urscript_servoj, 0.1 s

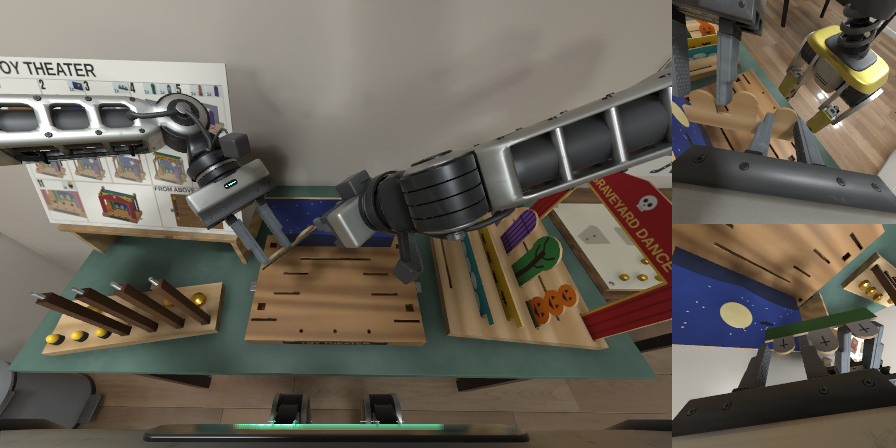R joints 102 32 -112 135 -139 54 -102, 373 6 220, 49 48 -73, -70 71 0, 40. L joints 93 48 -107 106 -40 71 -94, 316 96 211, -54 -54 -65, -70 71 0, 29. Torso joints 423. Base. Head 0 52. Camera 115 0 528, 61 0 -79, 0 -100 0
servoj([1.7801, 0.5643, -1.9570, 2.3597, -2.4226, 0.9482, -1.7786]) # right
rq_move(162) # right
servoj([1.6206, 0.8404, -1.8706, 1.8424, -0.7007, 1.2444, -1.6442]) # left
rq_move(188) # left
set_torso([0.423])
set_base([0.000, 0.000, 0.0000])
set_head([0.0010, 0.9088])

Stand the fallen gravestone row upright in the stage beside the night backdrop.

servoj([1.7597, 0.5462, -1.9614, 2.3338, -2.4414, 0.9431, -1.7758]) # right
rq_move(251) # left
set_base([0.000, 0.000, 0.0002])
set_head([0.0005, 0.9077])
